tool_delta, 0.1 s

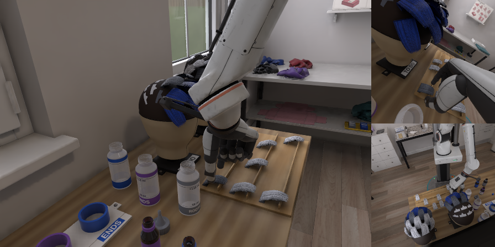R 64 378 571, -13 99 8, 48 -1 88, 26, tips 21 34 176, 22 100 178, 9 62 106, -14 57 94, -30 55 84. Base. Camera 449, -2 39 92, 100 4 0

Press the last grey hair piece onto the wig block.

R503500500501500500499t500500500i500499500m500500500r500500500l500500500 B500500500
